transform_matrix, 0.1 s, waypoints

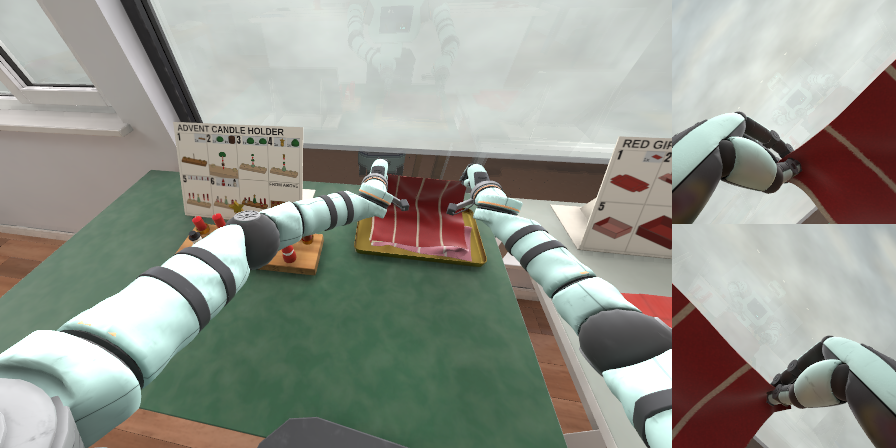R 800 -165 148, 68 6 -73, 73 7 68, 0, tips 12 36 105, 18 40 105, 4 43 106. L 779 70 147, 67 6 -74, -74 -7 -67, 0, tips 17 -39 102, 19 -47 106, 4 -38 101. Base. Head 15 38. Camera 156 22 587, 66 21 -72, 26 -97 -4
right matrix: -0.091 0.730 0.677 0.800 0.996 0.068 0.061 -0.165 -0.002 0.680 -0.733 0.148; gripper: 0.000; thumb: 0.012 0.036 0.105; index: 0.018 0.040 0.105; middle: 0.004 0.043 0.106
left matrix: 0.089 -0.735 0.672 0.779 -0.996 -0.068 0.058 0.070 0.003 -0.674 -0.738 0.147; gripper: 0.000; thumb: 0.017 -0.039 0.102; index: 0.019 -0.047 0.106; middle: 0.004 -0.038 0.101
base: 0.000 0.000 0.000
head: 0.263 0.662

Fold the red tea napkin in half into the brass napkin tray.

right matrix: -0.089 0.730 0.678 0.803 0.996 0.067 0.060 -0.164 -0.002 0.681 -0.733 0.145; thumb: 0.016 0.067 0.090; index: 0.015 0.022 0.096; middle: 0.004 0.032 0.100
left matrix: 0.090 -0.735 0.672 0.781 -0.996 -0.069 0.059 0.071 0.003 -0.674 -0.739 0.144; thumb: 0.016 -0.057 0.093; index: 0.016 -0.027 0.096; middle: 0.004 -0.037 0.101
base: 0.001 0.000 0.000
head: 0.265 0.662
